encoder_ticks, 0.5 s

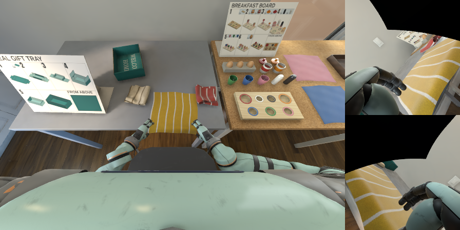R joints 6 55 -70 132 -34 -59 100, 281 -120 833, 45 21 -87, 79 36 50, 50, tips 13 8 104, 18 71 105, 3 71 105. L joints -26 28 -33 130 -7 -28 30, 285 118 832, 45 -21 -87, -78 37 -50, 51, tips 12 -8 105, 18 -71 106, 3 -71 106. Torso joints 295. Base. Head 0 60. Camera 92 0 1403, 43 0 -90, 0 -100 0
2115,2668,1254,3545,1658,1373,3190,50,13,8,104,18,71,105,3,71,105,1757,2365,1676,3525,1965,1724,2392,51,12,-8,105,18,-71,106,3,-71,106,295,0,0,2048,2048,2734

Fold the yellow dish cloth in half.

2094,2673,1253,3454,1414,1481,3341,56,13,5,104,18,74,105,3,73,105,1752,2379,1694,3433,1895,1941,2357,55,12,-6,105,18,-73,106,3,-74,106,295,0,0,2048,2048,2734
